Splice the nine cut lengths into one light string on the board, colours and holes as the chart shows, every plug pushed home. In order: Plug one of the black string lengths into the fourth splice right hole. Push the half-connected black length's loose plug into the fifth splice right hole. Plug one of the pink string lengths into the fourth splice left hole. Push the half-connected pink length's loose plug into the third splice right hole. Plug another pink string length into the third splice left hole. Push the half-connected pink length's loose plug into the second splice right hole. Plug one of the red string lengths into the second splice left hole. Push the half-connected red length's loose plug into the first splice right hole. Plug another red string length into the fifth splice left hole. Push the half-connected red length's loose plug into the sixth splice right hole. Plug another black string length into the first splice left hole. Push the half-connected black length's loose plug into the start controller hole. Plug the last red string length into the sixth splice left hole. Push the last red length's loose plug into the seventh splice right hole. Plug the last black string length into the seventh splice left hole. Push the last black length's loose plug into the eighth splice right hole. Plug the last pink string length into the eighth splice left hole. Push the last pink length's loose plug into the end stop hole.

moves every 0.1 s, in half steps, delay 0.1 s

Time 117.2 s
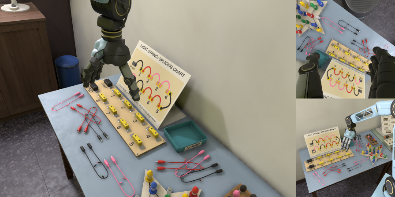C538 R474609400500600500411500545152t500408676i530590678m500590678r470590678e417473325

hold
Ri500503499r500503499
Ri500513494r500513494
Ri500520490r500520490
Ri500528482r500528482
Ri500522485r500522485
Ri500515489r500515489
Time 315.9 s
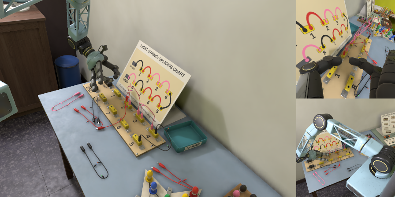C538 R466654480573550453454485413018t500478658i530623658m500519660r470625656e437526447

hold
R496476474500494518500
R493452446500488537500
R494444426500484547500e586376416
R491458418499480551500e592394405
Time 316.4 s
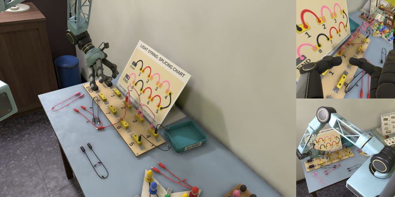C538 R465648472566562457463477410018t500478658i530623658m500519660r470625657e443515442

R488472415501478551500e592406394
R488484406502478549500e576414396
R489492402502476549500e543408407
R487498401505474550500e514402415
R486508407508474547500e523424417
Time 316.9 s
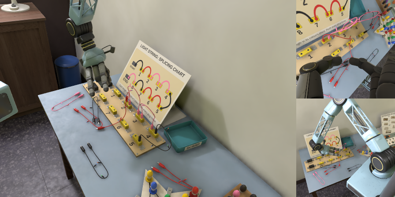C538 R460644446538589473501470405018t500478658i530623658m500519660r470625657e462483412

R489520412509474543500e551464413
R492542426508476537500e569502422
R493560440509478533500e571532440
R492574455508482527500
R497582466507486523500e543556493
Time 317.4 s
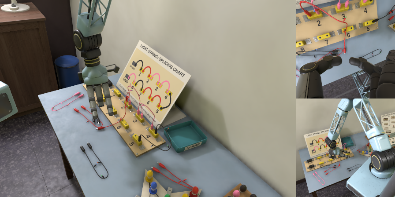C538 R457654429514598485528482406018t500478658i530623658m500519660r470625656e474481397

R498586474506490517500e534562507
R498580482506492511500e532566507
R498554490e524550505
R499522496e511520502
R500502498500500500500e502502500
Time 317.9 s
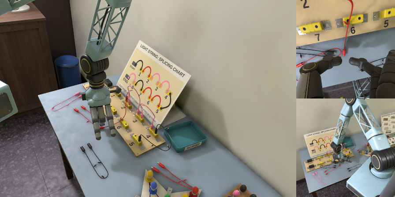C538 R456673424504599490536489407018t500478658i530623658m500519660r470625656e483497397

Re500498498
hold
hold
hold
R518522508500502500500
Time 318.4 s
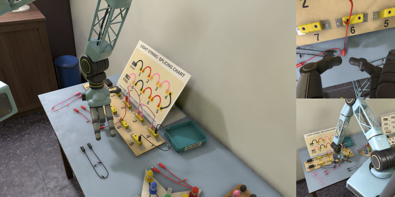C538 R456673424504599490536489407018t500478658i530623658m500519660r470625656e484497397

R536544515500506500500
R532552514
R518548506502502500500
R505538503
R500526500e509528502
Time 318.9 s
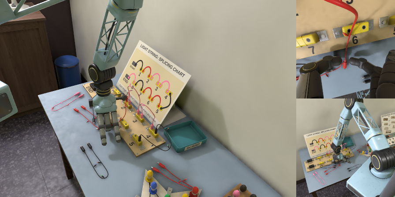C538 R462684426503599490534490406018t500478658i530623658m500519660r470625656e486507399

R502514500500500500500e509516496
Re502506500
Rt500500501
hold
Rm500498500
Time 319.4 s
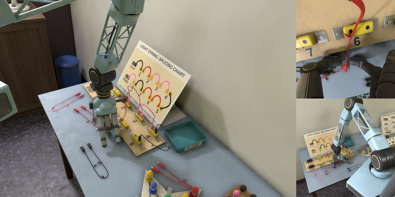C538 R462687427503600491534490406017t500479657i530623658m500519660r470625656e487510399

R499502496t500503501m500495500
R499502494t500504501m500495500
Rm500495500
R499502496t500503501m500495500
Rt500503501m500495500
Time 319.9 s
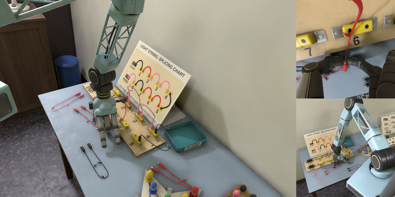C538 R462687426503600491534490406008t500483657i530623658m500514660r470625656e488510399

Rt500503501m500495500
Rt500503501m500495500
Rt500503501m500495500
Rt500504501m500495500
Rt500504500m500494499
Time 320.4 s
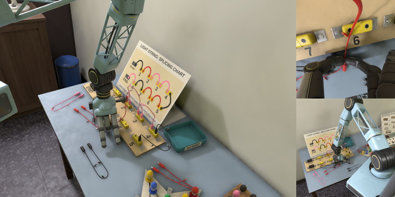C538 R462686426503600491534490406000t500486658i530623658m500508661r470625656e487510399

R499492496t500505500m500499499
R499480496t500503498i500501499m500493496r500499501
R500460500t500506496i500498502m500489493r500494505
R500444500t500503498i500497503m500492496r500493506e492450481
R500434500t500503498i500496503r500493506e492444473
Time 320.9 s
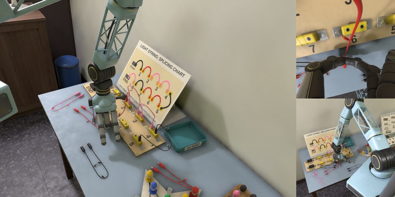C538 R462680426503599491534490406000t500488658i530622659m500506660r470622659e486505398

R500434500r500493505
R500458498
R498486500i500496503r500498502
R500500500
hold
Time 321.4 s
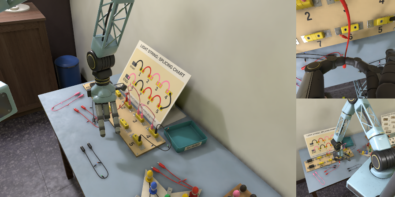C538 R462669426503599491534490406000t500488658i530617663m500506661r470616665e484494393

Ri500498502r500501499
R488498501496504493500i500498501r500503498e491502516
R468494505493510479500e468502550
R453492510491514469500i500501499r500500499
R456490522490514463500i500501499r500499500
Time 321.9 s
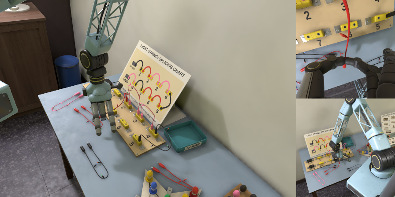C538 R458668426512598487528484405000t500488658i530613666m500506661r470618663e481494398

R464488534489516459500r500499501
R476486550490518455500i500501500r500499501
R490484570490518453500i500502499r500499501e403532603
R502482584491518449500r500501499e404544596
R510482594493516446500i500503497r500501499e399554593
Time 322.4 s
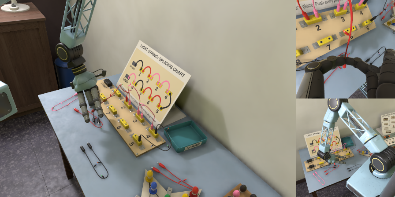C538 R453664439545585474503469405000t500488658i530616664m500506661r470616665e459498424

R515482597495514446500i500505496e396562588
R517482599496514446500e398570579
R523484597498512445500e404580570
R532486593499510449500e418582556
R540488590500506453500e428584546
